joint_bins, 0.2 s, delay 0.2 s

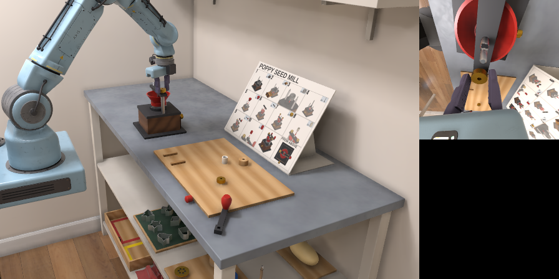R joints -10 33 15 98 -26 57 83, 549 186 183, 1 0 -100, 93 37 1, 33. Torso joints 584. Camera 16 -1249 644, 41 82 -40, 90 -44 2

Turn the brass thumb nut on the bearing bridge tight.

139 130 146 130 115 131 56 118 128
